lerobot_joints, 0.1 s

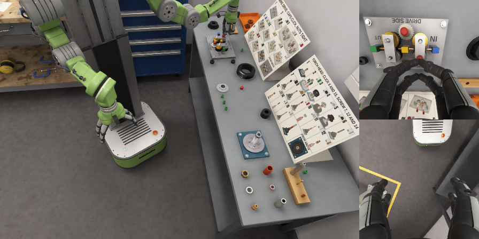R joints -6 -39 96 55 119 149 35, 430 -160 974, 0 0 -100, 0 100 0, 126, tips 18 -74 147, 18 74 147, -18 74 147, -18 -74 147. L joints 88 28 17 62 50 -135 -65, 98 722 885, -1 0 -100, -89 45 1, 0, tips 19 5 146, 18 -7 146, -18 -6 147, -18 5 147. Torso joints 744. Base. Camera 950 -231 1761, -45 32 -83, 56 83 2
{"right_j1.pos": -5.9, "right_j2.pos": -38.5, "right_j3.pos": 96.2, "right_j4.pos": 55.3, "right_j5.pos": 119.3, "right_j6.pos": 148.9, "right_j7.pos": 35.0, "right_grip.pos": 100, "right_thumb_x.pos": 18.4, "right_thumb_y.pos": -73.8, "right_thumb_z.pos": 146.7, "right_index_x.pos": 18.4, "right_index_y.pos": 73.7, "right_index_z.pos": 146.7, "right_middle_x.pos": -18.4, "right_middle_y.pos": 73.7, "right_middle_z.pos": 146.7, "right_ring_x.pos": -18.4, "right_ring_y.pos": -73.7, "right_ring_z.pos": 146.7, "left_j1.pos": 87.9, "left_j2.pos": 27.6, "left_j3.pos": 17.0, "left_j4.pos": 61.5, "left_j5.pos": 49.6, "left_j6.pos": -134.6, "left_j7.pos": -64.9, "left_grip.pos": 0, "left_thumb_x.pos": 18.6, "left_thumb_y.pos": 4.8, "left_thumb_z.pos": 146.3, "left_index_x.pos": 18.4, "left_index_y.pos": -7.4, "left_index_z.pos": 146.4, "left_middle_x.pos": -18.4, "left_middle_y.pos": -6.2, "left_middle_z.pos": 147.4, "left_ring_x.pos": -18.4, "left_ring_y.pos": 5.5, "left_ring_z.pos": 147.3, "t1.pos": 744.4, "forward.pos": 0.0, "left.pos": 0.0, "turn_left.pos": 0.0}

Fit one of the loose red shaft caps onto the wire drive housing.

{"right_j1.pos": -5.7, "right_j2.pos": -38.6, "right_j3.pos": 96.3, "right_j4.pos": 55.3, "right_j5.pos": 119.4, "right_j6.pos": 149.0, "right_j7.pos": 34.8, "right_grip.pos": 100, "right_thumb_x.pos": 18.4, "right_thumb_y.pos": -73.8, "right_thumb_z.pos": 146.7, "right_index_x.pos": 18.4, "right_index_y.pos": 73.6, "right_index_z.pos": 146.7, "right_middle_x.pos": -18.4, "right_middle_y.pos": 73.6, "right_middle_z.pos": 146.7, "right_ring_x.pos": -18.4, "right_ring_y.pos": -73.6, "right_ring_z.pos": 146.7, "left_j1.pos": 87.1, "left_j2.pos": 25.1, "left_j3.pos": 21.8, "left_j4.pos": 62.5, "left_j5.pos": 54.4, "left_j6.pos": -140.5, "left_j7.pos": -58.2, "left_grip.pos": 15, "left_thumb_x.pos": 18.5, "left_thumb_y.pos": 19.9, "left_thumb_z.pos": 146.3, "left_index_x.pos": 18.4, "left_index_y.pos": -20.4, "left_index_z.pos": 146.4, "left_middle_x.pos": -18.4, "left_middle_y.pos": -20.2, "left_middle_z.pos": 146.4, "left_ring_x.pos": -18.4, "left_ring_y.pos": 20.4, "left_ring_z.pos": 146.3, "t1.pos": 744.3, "forward.pos": -0.1, "left.pos": 0.0, "turn_left.pos": 0.0}
